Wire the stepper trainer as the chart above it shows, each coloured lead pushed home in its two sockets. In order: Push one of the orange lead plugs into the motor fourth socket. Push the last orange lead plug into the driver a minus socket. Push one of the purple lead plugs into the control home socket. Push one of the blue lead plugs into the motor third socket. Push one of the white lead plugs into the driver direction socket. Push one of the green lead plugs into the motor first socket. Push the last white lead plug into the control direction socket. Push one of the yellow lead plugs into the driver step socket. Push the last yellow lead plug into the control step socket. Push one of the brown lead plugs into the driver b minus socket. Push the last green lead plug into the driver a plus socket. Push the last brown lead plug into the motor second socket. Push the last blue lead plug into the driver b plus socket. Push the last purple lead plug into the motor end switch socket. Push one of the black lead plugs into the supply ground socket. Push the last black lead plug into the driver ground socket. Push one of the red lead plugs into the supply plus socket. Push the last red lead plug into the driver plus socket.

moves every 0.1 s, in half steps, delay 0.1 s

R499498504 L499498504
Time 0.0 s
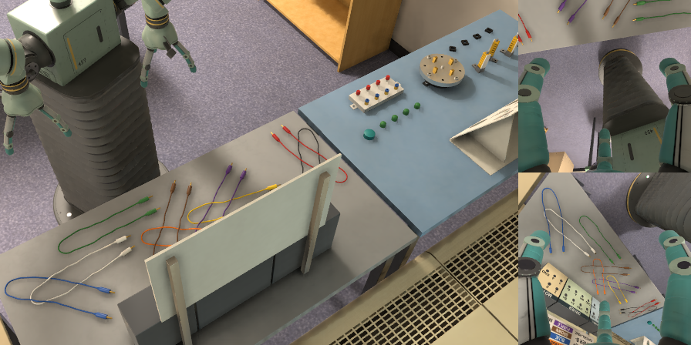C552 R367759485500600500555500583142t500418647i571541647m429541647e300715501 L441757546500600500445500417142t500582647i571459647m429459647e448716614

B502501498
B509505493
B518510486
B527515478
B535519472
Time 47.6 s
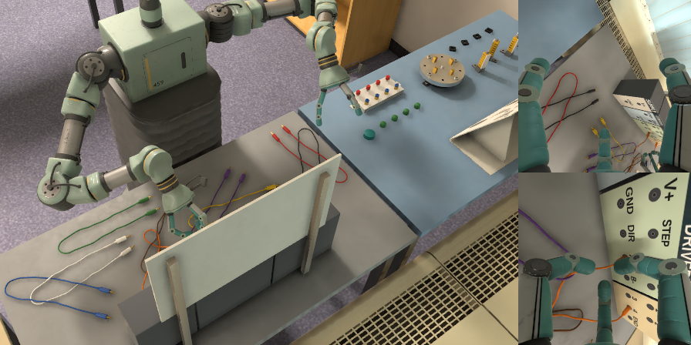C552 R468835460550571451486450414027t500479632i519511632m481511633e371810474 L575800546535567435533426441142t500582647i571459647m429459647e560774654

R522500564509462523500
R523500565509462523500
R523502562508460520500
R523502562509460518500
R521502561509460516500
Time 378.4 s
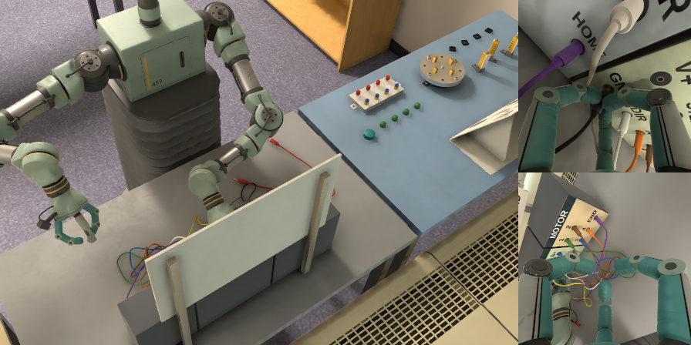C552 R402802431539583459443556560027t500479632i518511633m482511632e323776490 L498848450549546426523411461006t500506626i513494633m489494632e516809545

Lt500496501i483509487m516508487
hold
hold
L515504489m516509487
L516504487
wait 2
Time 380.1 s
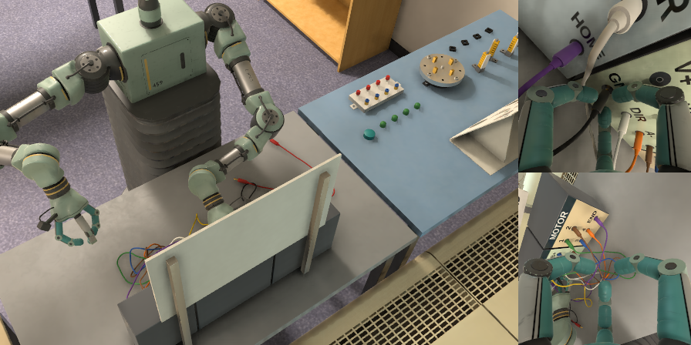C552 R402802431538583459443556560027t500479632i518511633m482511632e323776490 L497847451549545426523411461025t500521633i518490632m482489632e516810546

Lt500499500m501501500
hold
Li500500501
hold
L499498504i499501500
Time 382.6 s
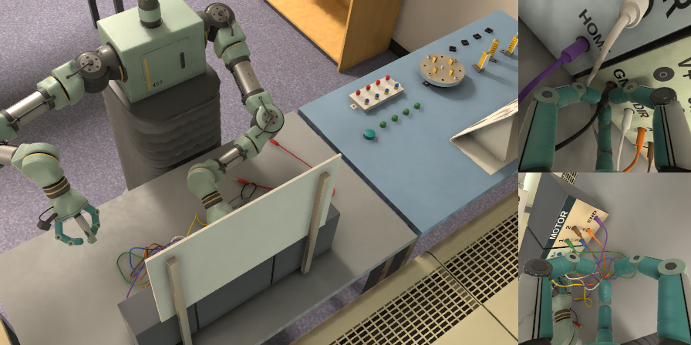C552 R402802431538583459443556560027t500479632i518511633m482511632e323776490 L497848452549545426523411461012t500514633i513493633m488493634e516811546

L502498501t500489492i485508488m514508488
Lt500490494i487507491m512507491
Lt500489493i486508490m514508490
Lt500488492i484508488m515508488
Lt500487492i484508488
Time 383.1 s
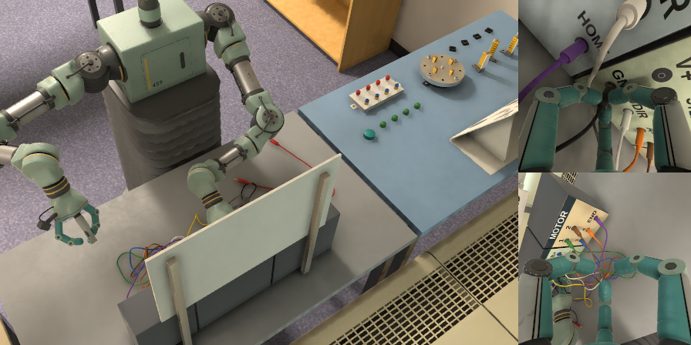C552 R402802431539583459443556560027t500479632i518511633m482511632e323776490 L497848452549545425523411461010t500514633i511494632m489494632e516811546

Lm515508488
hold
Lt500488492i485508489
hold
Lm514508489
L503502499
L504502498m514507489
L506502495t500489493i486507490
L507502493
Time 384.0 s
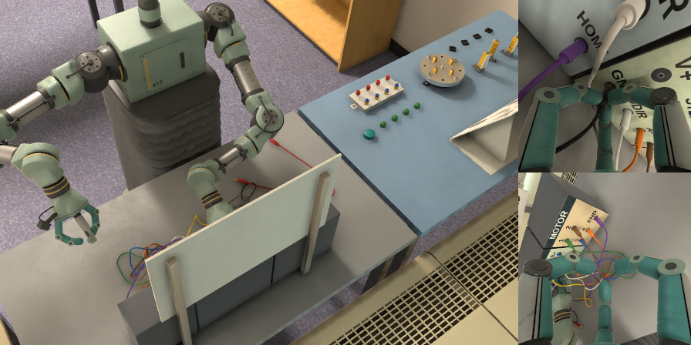C552 R402802431539583459443556560027t500479632i518511633m482511632e323776490 L497848452549545425523411461009t500514632i511494632m489494632e516811546

L510502492
L511502491t500489493i485508489m514508489
L512502489
Lt500488493m515509488
Li484509489
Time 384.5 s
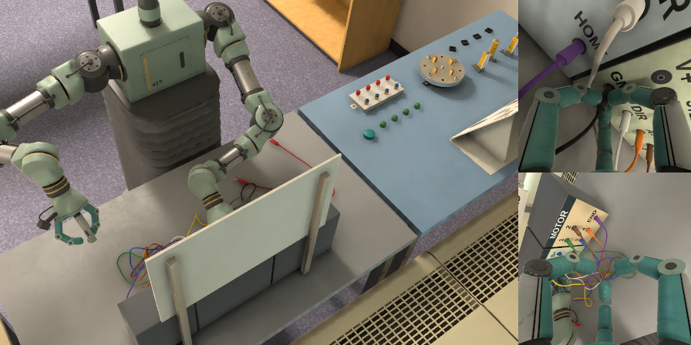C552 R402802431539583459443556560027t500479632i518511633m482511632e323776490 L498848451549545425523411461009t500513632i511494632m490494632e516810546

hold
hold
L502498501
L499498504t500492495i489506492m510506492
L498498506t500499498i498501497m502501497
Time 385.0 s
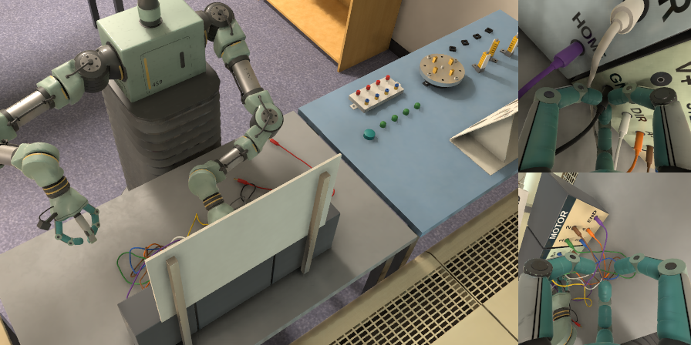C552 R402802431538583459443556560027t500479632i518511633m482511632e323776490 L498848450549545425523411461009t500513632i511494632m489494632e516810546

L497496508t500504500i504497500m495497500e501494498
L495494511t500505501i505496501m495496501
L491488516t500505501i505496501m495496501
L480480532t500505500i506495501m495497500
L470466547501498503500m497498500
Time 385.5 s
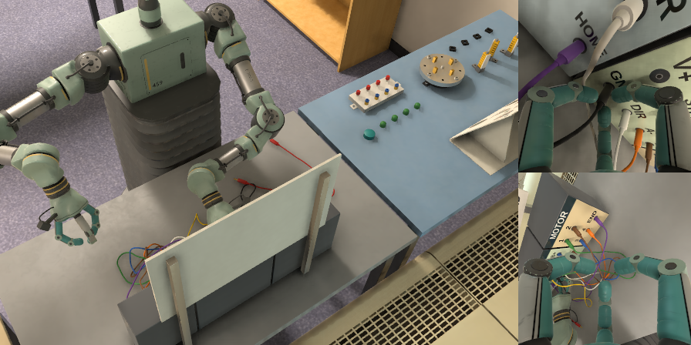C552 R402802431538583459443556560027t500479632i518511633m482511632e323776490 L497847452549545426523411461022t500519633i516491632m484490633e517810546

L462452559508492510500i502499500m498499500
L464444563515482520500i500501500
L474448569521476526500i499501500
L488458577524472529500e469536503
L505472584524472529500
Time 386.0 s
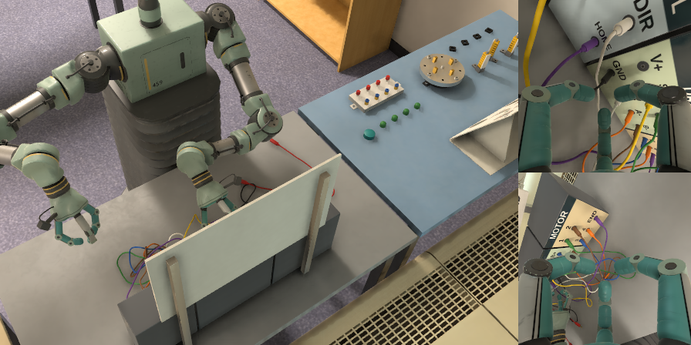C552 R402802431539583459443556560027t500479632i518511633m482511632e323776490 L490838466550558435538418456027t500522632i519489633m481489632e515814547

L517484587524472529500e466556521
L523492579519474525500e497522515
L524496568517478521500e550452498
L527496563516478519500e588396488
L533498572521474522500e599374493
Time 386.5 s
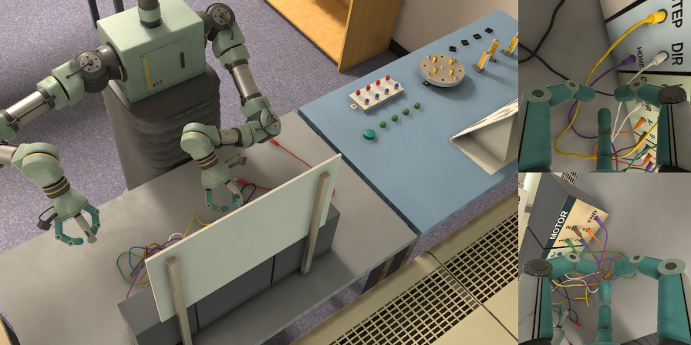C552 R402802431539583459443556560027t500479632i518511633m482511632e323775490 L493836483546576454561435454027t500522632i519489633m481489632e514820551

L537500584523470526500e591374505
L538500589524468529500e582388518
L537500591524466529500e576400528
L537500591524468529500e568428539
L538500589522468528500
